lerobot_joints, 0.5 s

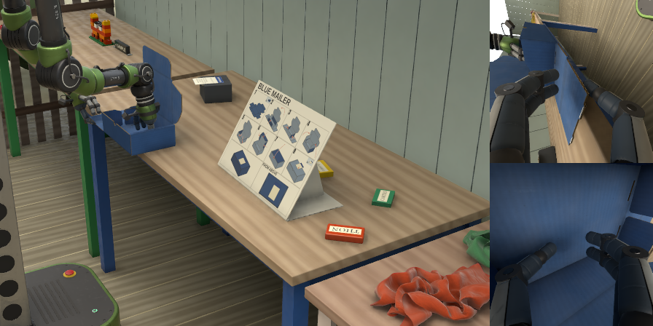R joints -25 -4 84 -12 -77 -63, 424 -18 34, 12 51 -85, -9 86 50, 39, tips 0 -29 146, 12 27 147, -12 28 147. L joints 44 2 59 24 -80 -133, 345 265 10, 15 -93 -34, -6 34 -94, 31, tips 0 23 144, 12 -25 146, -12 -25 146. Torso joints 785. Base. Camera -486 -2206 995, 47 78 -42, 86 -51 0
{"right_j1.pos": -25.4, "right_j2.pos": -3.6, "right_j3.pos": 84.3, "right_j4.pos": -12.2, "right_j5.pos": -77.5, "right_j6.pos": -62.5, "right_grip.pos": 31, "right_thumb_x.pos": 0.0, "right_thumb_y.pos": -28.9, "right_thumb_z.pos": 145.5, "right_index_x.pos": 11.5, "right_index_y.pos": 27.5, "right_index_z.pos": 146.9, "right_middle_x.pos": -11.5, "right_middle_y.pos": 27.8, "right_middle_z.pos": 146.7, "left_j1.pos": 43.7, "left_j2.pos": 1.5, "left_j3.pos": 59.1, "left_j4.pos": 24.5, "left_j5.pos": -79.8, "left_j6.pos": -132.7, "left_grip.pos": 25, "left_thumb_x.pos": 0.0, "left_thumb_y.pos": 23.5, "left_thumb_z.pos": 144.4, "left_index_x.pos": 11.5, "left_index_y.pos": -24.6, "left_index_z.pos": 145.8, "left_middle_x.pos": -11.5, "left_middle_y.pos": -24.7, "left_middle_z.pos": 146.1, "t1.pos": 785.5, "forward.pos": 0.0, "left.pos": 0.0, "turn_left.pos": 0.0}

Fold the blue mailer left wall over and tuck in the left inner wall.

{"right_j1.pos": -25.0, "right_j2.pos": -3.4, "right_j3.pos": 82.4, "right_j4.pos": -11.8, "right_j5.pos": -75.6, "right_j6.pos": -62.9, "right_grip.pos": 52, "right_thumb_x.pos": 0.0, "right_thumb_y.pos": -55.3, "right_thumb_z.pos": 147.3, "right_index_x.pos": 11.5, "right_index_y.pos": 27.6, "right_index_z.pos": 146.8, "right_middle_x.pos": -11.5, "right_middle_y.pos": 27.9, "right_middle_z.pos": 146.7, "left_j1.pos": 41.7, "left_j2.pos": 1.6, "left_j3.pos": 67.6, "left_j4.pos": 32.7, "left_j5.pos": -96.1, "left_j6.pos": -130.0, "left_grip.pos": 25, "left_thumb_x.pos": 0.0, "left_thumb_y.pos": 26.0, "left_thumb_z.pos": 145.8, "left_index_x.pos": 11.5, "left_index_y.pos": -23.3, "left_index_z.pos": 147.0, "left_middle_x.pos": -11.5, "left_middle_y.pos": -23.0, "left_middle_z.pos": 146.9, "t1.pos": 784.5, "forward.pos": 0.0, "left.pos": 0.0, "turn_left.pos": 0.0}
